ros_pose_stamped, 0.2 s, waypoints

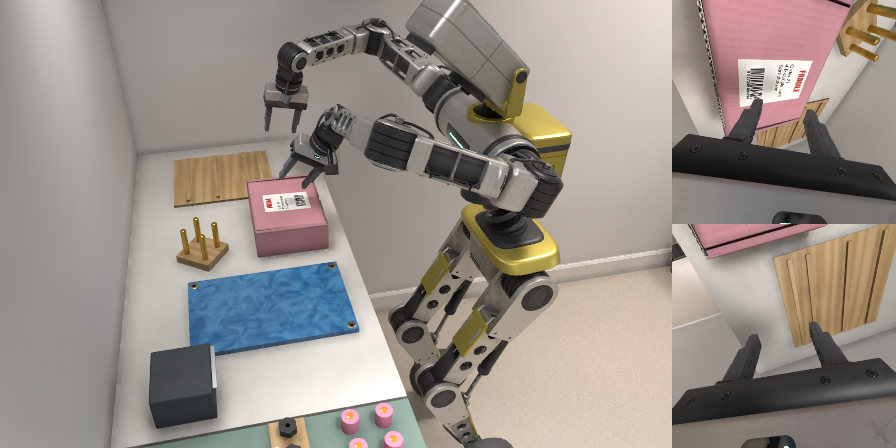R 448 -388 176, 18 -15 -97, 98 -4 19, 63. L 453 -172 141, 50 -27 -82, 85 -4 53, 54. Base. Camera 656 1085 934, -19 -78 -59, -97 24 0
right_pose: {position: {x: 0.4479, y: -0.3876, z: 0.1756}, orientation: {x: 0.719, y: 0.685, z: 0.015, w: 0.115}}
right_gripper: {position: 0.0632}
left_pose: {position: {x: 0.4525, y: -0.1722, z: 0.1408}, orientation: {x: 0.713, y: 0.635, z: 0.105, w: 0.280}}
left_gripper: {position: 0.0542}
base: {forward: 0.0000, left: 0.0000, turn_left: 0.000}

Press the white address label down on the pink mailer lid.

right_pose: {position: {x: 0.4478, y: -0.3874, z: 0.1751}, orientation: {x: 0.719, y: 0.685, z: 0.015, w: 0.115}}
left_pose: {position: {x: 0.4542, y: -0.1279, z: 0.1648}, orientation: {x: 0.712, y: 0.638, z: 0.104, w: 0.275}}
left_gripper: {position: 0.0942}
